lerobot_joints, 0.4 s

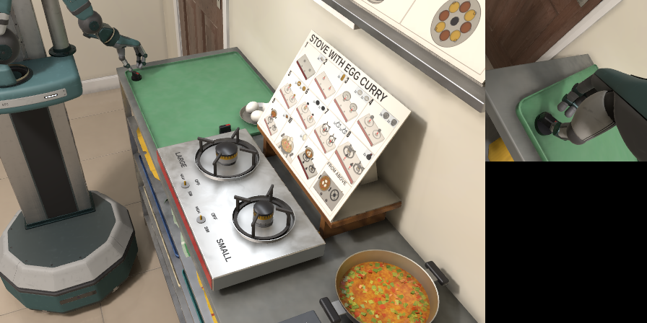R joints -101 13 145 -19 -11, -23 399 53, 10 10 -99, -34 94 6, 20, tips 15 30 124, 21 64 125, 4 64 125. Torso joints 611. Base. Camera 1569 161 887, -72 30 -63, 38 92 0
{"j1.pos": -100.6, "j2.pos": 12.7, "j3.pos": 144.8, "j4.pos": -18.6, "j5.pos": -11.3, "grip.pos": 20, "thumb_x.pos": 15.1, "thumb_y.pos": 29.6, "thumb_z.pos": 123.9, "index_x.pos": 20.9, "index_y.pos": 63.9, "index_z.pos": 125.3, "middle_x.pos": 3.8, "middle_y.pos": 64.4, "middle_z.pos": 125.3, "t1.pos": 611.2, "forward.pos": 0.0, "left.pos": 0.0, "turn_left.pos": 0.0}

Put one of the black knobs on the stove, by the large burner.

{"j1.pos": -101.0, "j2.pos": 17.4, "j3.pos": 144.9, "j4.pos": -23.3, "j5.pos": -13.1, "grip.pos": 14, "thumb_x.pos": 15.1, "thumb_y.pos": 30.1, "thumb_z.pos": 124.7, "index_x.pos": 21.1, "index_y.pos": 63.7, "index_z.pos": 125.0, "middle_x.pos": 4.8, "middle_y.pos": 63.7, "middle_z.pos": 125.1, "t1.pos": 611.2, "forward.pos": -0.2, "left.pos": 0.0, "turn_left.pos": 0.0}
